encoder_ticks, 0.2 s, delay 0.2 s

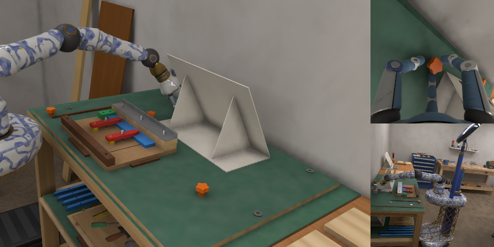R joints -26 74 -50 53 41 34 77, 820 1 37, 56 -25 -79, 0 -95 30, 38, tips 0 -26 146, 25 14 147, -23 14 147. Torso joints 531. Base. Camera -131 -1149 593, 59 70 -39, 78 -62 8
1757,2892,1477,2649,2514,2437,2920,38,0,-26,146,25,14,147,-23,14,147,531,0,0,2048

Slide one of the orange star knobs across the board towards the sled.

1641,2794,1501,2894,2519,2329,2874,36,0,-26,147,21,12,146,-23,14,147,531,0,0,2048
